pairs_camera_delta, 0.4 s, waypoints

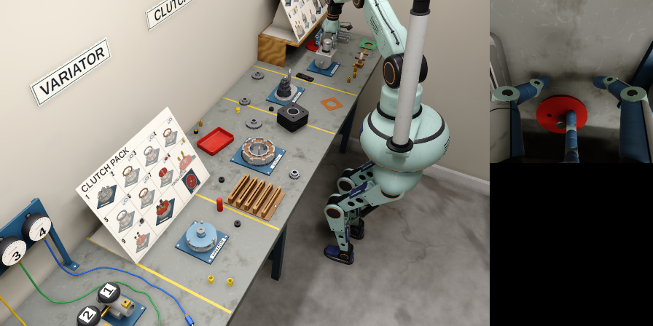R 430 -604 2144, 0 71 70, -74 47 -48, 76, tips 0 -47 147, 40 23 147, -40 23 147. Base. Camera 1111, 0 -71 -71

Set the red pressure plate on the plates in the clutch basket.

position x=-1 y=+2 z=+2 rotation rx=+0.2 ry=+0.1 rz=-0.1 grip=+1 thumb thumb_x=+0 thumb_y=+0 thumb_z=+0 index index_x=+0 index_y=+0 index_z=+0 middle middle_x=+0 middle_y=+0 middle_z=+0 | base forward=+0 left=+0 turn_left=+0.0
